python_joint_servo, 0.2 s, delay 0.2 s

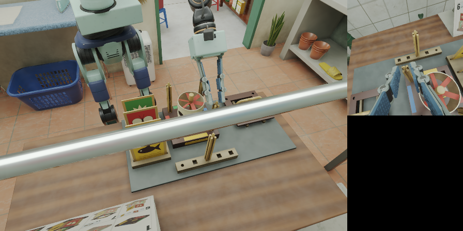R joints -62 49 -42 106 -18 2 -112, 634 206 991, 67 -12 -73, -18 -98 0, 26. Torso joints 443. Camera 978 -85 1434, -58 26 -77, 42 91 -1
arm.servo_j([-1.078, 0.861, -0.735, 1.855, -0.322, 0.039, -1.950])
arm.gripper.move(0.026)
torso.move(0.443)

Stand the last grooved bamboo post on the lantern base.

arm.servo_j([-0.978, 0.815, -0.689, 1.784, -0.373, 0.085, -1.994])
